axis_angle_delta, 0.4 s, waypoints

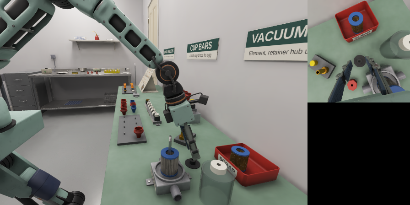R 678 -33 65, 35 -3 -94, -6 -100 1, 50. Camera 490 -461 366, 12 95 -29, 99 -12 0

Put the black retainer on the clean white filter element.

position: -0.2 0.0 -3.4; rotation: 0.01 -0.07 1.00 0.5
